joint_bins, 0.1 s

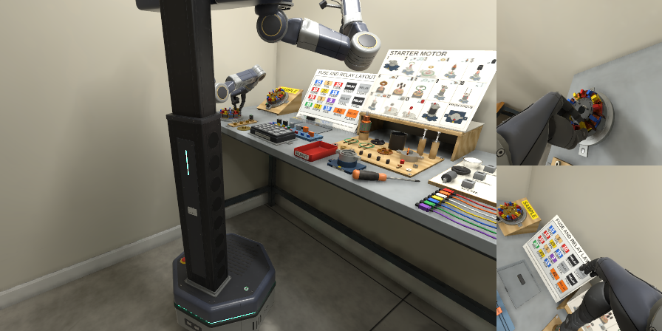R joints 73 77 -49 103 70 -98 17, 462 -373 1237, 0 0 -100, 100 0 0, 96, tips 15 -12 123, 21 106 124, 4 106 125, -13 107 122, -28 104 102. L joints -31 32 18 68 -50 -111 100, 487 192 925, -1 7 -100, 13 -99 -7, 3, tips 15 -34 125, 16 -58 126, 6 -45 63, -11 -43 56, -22 -41 51. Torso joints 700. Base. Camera -862 -655 1267, 79 46 -40, 50 -87 -1

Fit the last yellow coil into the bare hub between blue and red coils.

128 128 128 128 128 128 128 255 128 128 128 128 128 128 128 128 128 128 128 128 128 128 128 128 128 128 127 128 129 129 0 128 128 128 128 128 128 128 128 128 128 128 128 128 128 128 128 128 128 128
